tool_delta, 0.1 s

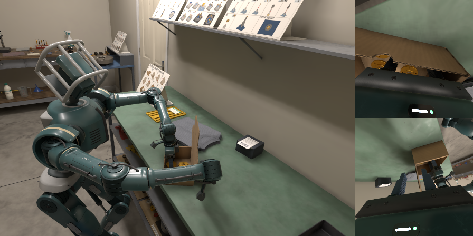R 118 622 720, -6 71 71, -100 -6 -3, 40. L 2 765 972, 11 99 -1, 1 1 100, 64. Base. Camera 781, 2 45 89, 100 -4 0

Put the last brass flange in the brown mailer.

R500500500 L500501490500500500501 B500500500
